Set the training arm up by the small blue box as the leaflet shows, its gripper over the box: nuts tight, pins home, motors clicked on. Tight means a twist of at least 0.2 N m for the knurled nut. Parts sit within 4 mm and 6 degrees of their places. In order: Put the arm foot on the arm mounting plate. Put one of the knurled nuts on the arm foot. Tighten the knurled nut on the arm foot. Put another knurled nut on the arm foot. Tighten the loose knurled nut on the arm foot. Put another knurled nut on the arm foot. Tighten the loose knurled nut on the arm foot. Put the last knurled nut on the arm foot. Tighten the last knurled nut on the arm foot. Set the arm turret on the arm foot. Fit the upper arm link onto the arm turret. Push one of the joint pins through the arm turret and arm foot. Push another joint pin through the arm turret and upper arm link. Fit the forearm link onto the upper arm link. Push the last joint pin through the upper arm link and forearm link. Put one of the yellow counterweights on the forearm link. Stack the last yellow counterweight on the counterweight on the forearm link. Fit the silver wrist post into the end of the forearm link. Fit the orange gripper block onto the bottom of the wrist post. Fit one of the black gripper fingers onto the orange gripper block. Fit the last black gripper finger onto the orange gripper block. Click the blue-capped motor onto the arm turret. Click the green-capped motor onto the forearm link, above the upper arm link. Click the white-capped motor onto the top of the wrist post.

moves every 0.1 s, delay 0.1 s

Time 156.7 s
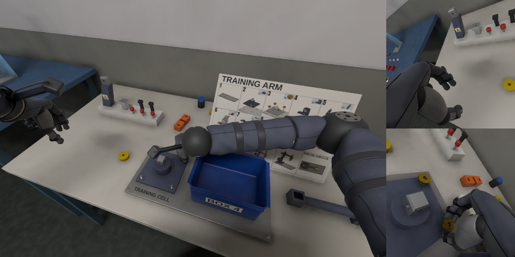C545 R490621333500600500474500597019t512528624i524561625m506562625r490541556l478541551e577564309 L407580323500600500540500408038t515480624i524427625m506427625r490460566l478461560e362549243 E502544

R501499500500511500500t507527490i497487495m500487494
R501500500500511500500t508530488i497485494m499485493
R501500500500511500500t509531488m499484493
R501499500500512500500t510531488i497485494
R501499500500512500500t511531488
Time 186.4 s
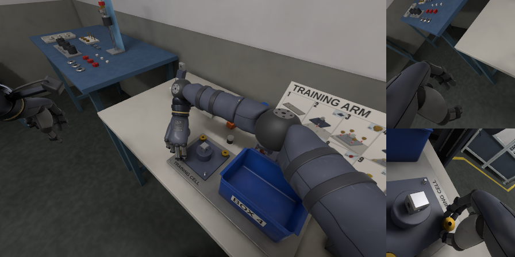C545 R490619338500600500486500401023t515527624i524564626m507566626r490540566l479539559e546564311 L407580324500600500540500408038t515480624i524427625m506427625r490460566l478461560e362549243 E502544

Rt500504500i500498499m499500500
Rt501504499i499496499m499498499
Rt501511497i498494498m499495498r500500497l500500498
Rt502517495i498490497m500491497
Rt501516495r500500497l500500497
R500500500500504500500t501516495i498489497m500491497r500500497
R500500500500517500500r500500497l501501498e518499502
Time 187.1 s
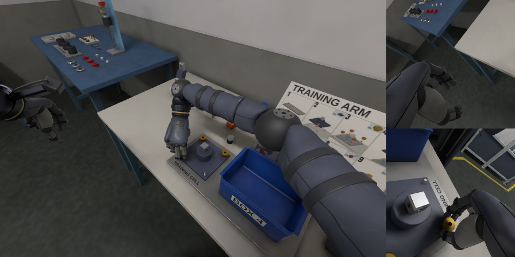C545 R490619338500600500484500401019t515530624i524563626m506565625r490540563l479539556e546564311 L407580324500600500540500408038t515480624i524427625m506427625r490460566l478461560e362549243 E502544

R500500500501532500500r500500497l501501498
R500500501501544500500r500500497l500501498
R500500501500551501500e556503496
R500500501500553501500r500501497l500500498
R500500502500552500500e550494490
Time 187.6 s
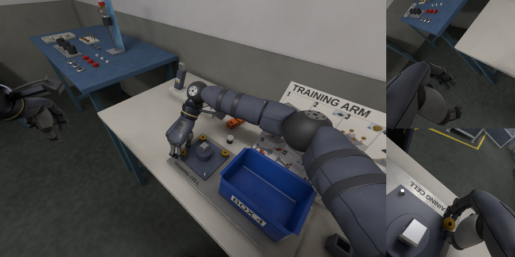C545 R489620338501600500424501436019t515530624i524563626m506565625r490540559l479541554e571564311 L407580324500600500540500408038t515480624i524427625m506427625r490460566l478461560e362549244 E502544

R500500502501548501500l500501498e540486491
R500500502501544501500e530473493
R501500502501540500500t500516495r499501499
R501500502500535500500
R501500502500532500500
